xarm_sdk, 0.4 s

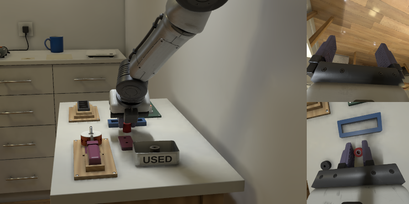R 452 -523 33, 66 -9 -75, -14 -99 0, 21. L 444 -68 212, 0 0 -100, 0 100 0, 94. Camera -576 -236 344, 92 -32 -24, -33 -94 1
right.set_servo_cartesian([452.1, -522.9, 33.1, -179.9, -41.5, -8.2])
right.set_gripper_position(192)
left.set_servo_cartesian([443.5, -67.7, 212.4, 180.0, 0.0, -180.0])
left.set_gripper_position(850)

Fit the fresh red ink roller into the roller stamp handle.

right.set_servo_cartesian([452.5, -523.2, 48.1, -179.9, -41.4, -8.2])
right.set_gripper_position(139)
left.set_servo_cartesian([443.6, -67.8, 212.5, 180.0, 0.0, -180.0])
